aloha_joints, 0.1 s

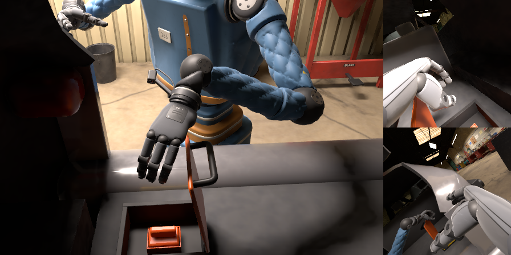R joints 32 55 -21 143 -117 29 -94, 440 -85 395, -7 99 -15, 99 9 11, 96, tips 17 -13 122, 29 106 124, 6 107 125, -18 107 121. L joints 41 51 -20 120 -164 81 -113, 628 369 265, 43 -4 -90, -79 -51 -35, 30, tips 17 -23 123, 26 -70 125, 6 -70 125, -15 -70 120. Torso joints 206. Camera 928 748 705, -60 -54 -58, -66 75 -1
[0.721, 0.882, -0.348, 2.095, -2.855, 1.409, -1.972, 0.31, 0.017, -0.023, 0.123, 0.026, -0.070, 0.125, 0.006, -0.070, 0.125, -0.015, -0.070, 0.120, 0.555, 0.964, -0.367, 2.498, -2.036, 0.514, -1.643, 1.00, 0.017, -0.013, 0.122, 0.029, 0.106, 0.124, 0.006, 0.107, 0.125, -0.018, 0.107, 0.121, 0.206]

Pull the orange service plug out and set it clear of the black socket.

[0.903, 0.876, -0.636, 1.989, -2.860, 1.521, -1.851, 0.31, 0.017, -0.023, 0.124, 0.025, -0.070, 0.125, 0.006, -0.070, 0.125, -0.014, -0.070, 0.120, 0.554, 0.965, -0.367, 2.498, -2.034, 0.512, -1.645, 1.00, 0.017, -0.013, 0.122, 0.029, 0.106, 0.124, 0.006, 0.107, 0.125, -0.018, 0.107, 0.121, 0.206]
